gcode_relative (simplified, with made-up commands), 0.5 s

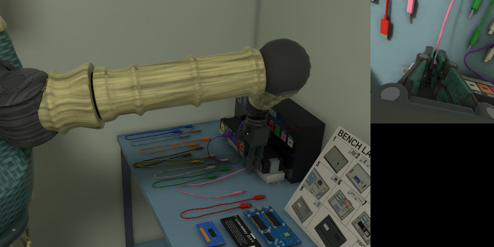R 755 -436 63, -1 1 -100, 61 79 0, 9. Base. Camera -471 -927 862, 76 47 -45, 53 -85 2

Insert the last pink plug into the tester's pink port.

G91 G1 X-0.6 Y-0.1 Z6.2 A0.1 B0.2 C0.0 S23.8
